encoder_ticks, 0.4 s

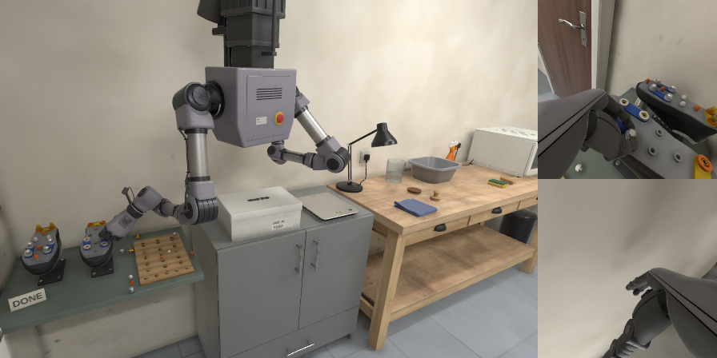R joints -46 18 139 42 64 -153, 237 -423 567, 2 -73 68, 82 40 41, 96, tips 15 -12 123, 26 105 124, 5 106 125, -16 106 122, -40 102 103. L joints -23 9 100 -43 -69 158, 330 458 185, 68 27 -68, 51 -84 17, 5, tips 14 -32 125, 22 -60 126, 5 -44 67, -12 -41 60, -27 -38 55. Torso joints 658. Base. Camera -842 777 813, 65 -68 -34, -71 -70 3
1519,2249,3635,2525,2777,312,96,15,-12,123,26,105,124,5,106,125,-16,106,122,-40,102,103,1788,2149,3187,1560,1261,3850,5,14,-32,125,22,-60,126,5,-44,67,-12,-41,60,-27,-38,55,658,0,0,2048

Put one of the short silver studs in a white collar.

1519,2249,3635,2525,2777,312,96,15,-12,123,26,105,124,5,106,125,-16,106,122,-40,102,103,1788,2149,3186,1562,1261,3850,15,14,-25,125,22,-66,126,5,-44,69,-12,-41,62,-27,-38,56,658,0,0,2048
